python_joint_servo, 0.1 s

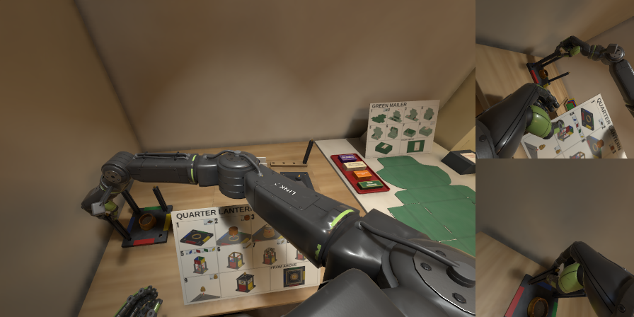R joints 76 -6 -84 53 81 -49 -10, 539 185 174, 1 3 -100, 39 92 3, 1, tips 15 36 124, 16 59 125, 7 45 62, -10 43 56, -22 41 51. L joints -49 11 -4 125 118 -21 -12, 273 101 151, 42 -90 8, -88 -39 26, 26, tips 15 -27 124, 21 -67 125, 4 -67 126, -12 -68 122, -27 -70 109. Torso joints 464. Base. Camera 96 -36 680, 67 -34 -66, -45 -89 0
right.servo_j([1.318, -0.109, -1.466, 0.931, 1.408, -0.858, -0.178])
right.gripper.move(0.001)
right.move_thumb(0.015, 0.036, 0.124)
right.move_index(0.016, 0.059, 0.125)
right.move_middle(0.007, 0.045, 0.062)
right.move_ring(-0.010, 0.043, 0.056)
right.move_little(-0.022, 0.041, 0.051)
left.servo_j([-0.847, 0.192, -0.069, 2.180, 2.061, -0.373, -0.211])
left.gripper.move(0.026)
left.move_thumb(0.015, -0.027, 0.124)
left.move_index(0.021, -0.067, 0.125)
left.move_middle(0.004, -0.067, 0.126)
left.move_ring(-0.012, -0.068, 0.122)
left.move_little(-0.027, -0.070, 0.109)
torso.move(0.464)
base.move(0.000, 0.000, 0.000)

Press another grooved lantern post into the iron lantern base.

right.servo_j([1.317, -0.097, -1.477, 0.961, 1.378, -0.843, -0.120])
right.gripper.move(0.000)
right.move_thumb(0.020, 0.068, 0.109)
right.move_index(0.022, 0.026, 0.108)
right.move_middle(0.007, 0.045, 0.063)
right.move_ring(-0.010, 0.042, 0.056)
right.move_little(-0.021, 0.041, 0.052)
left.gripper.move(0.025)
left.move_index(0.021, -0.067, 0.126)
left.move_ring(-0.012, -0.067, 0.122)
